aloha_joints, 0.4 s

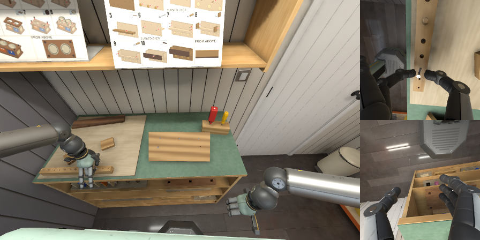R joints 53 66 -102 128 -59 -38 52, 258 -279 899, -1 0 -100, 0 100 0, 84, tips 0 -52 145, 23 49 146, 0 50 147, -23 50 147. L joints 81 71 -117 93 -57 -4 -64, 416 484 923, -3 0 -100, 100 8 -3, 15, tips 0 18 129, 23 -103 129, 0 -15 131, -23 -102 129. Torso joints 917. Base. Head 2 47. Camera 134 4 1643, 68 3 -73, 4 -100 0
[1.422, 1.244, -2.040, 1.628, -0.992, -0.067, -1.118, 0.12, 0.000, 0.018, 0.129, 0.023, -0.103, 0.129, 0.000, -0.015, 0.131, -0.023, -0.102, 0.129, 0.923, 1.154, -1.773, 2.236, -1.033, -0.670, 0.914, 0.67, 0.000, -0.052, 0.145, 0.023, 0.049, 0.146, 0.000, 0.050, 0.147, -0.023, 0.050, 0.147, 0.917, 0.000, 0.000, 0.000, 0.040, 0.820]

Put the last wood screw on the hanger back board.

[1.422, 1.245, -2.041, 1.628, -0.991, -0.067, -1.122, 0.06, 0.000, 0.013, 0.129, 0.023, -0.103, 0.128, 0.000, -0.011, 0.131, -0.023, -0.103, 0.129, 0.923, 1.154, -1.773, 2.237, -1.032, -0.671, 0.914, 0.67, 0.000, -0.052, 0.145, 0.023, 0.049, 0.146, 0.000, 0.049, 0.147, -0.023, 0.050, 0.147, 0.917, 0.000, 0.000, 0.000, 0.038, 0.820]
